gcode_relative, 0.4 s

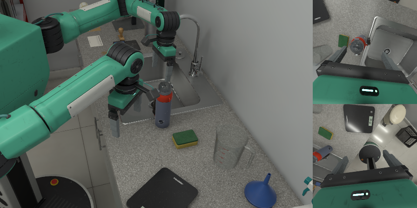R 563 24 1269, 0 0 -100, 0 -100 0, 110. L 489 408 1177, -2 -13 -99, -78 62 -7, 110. Camera 912 -531 1911, -32 68 -66, 89 45 4

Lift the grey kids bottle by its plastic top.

T2 G91 G1 X18.9 Y-10.4 Z6.4 A4.8 B-0.9 C-17.4 S110.0
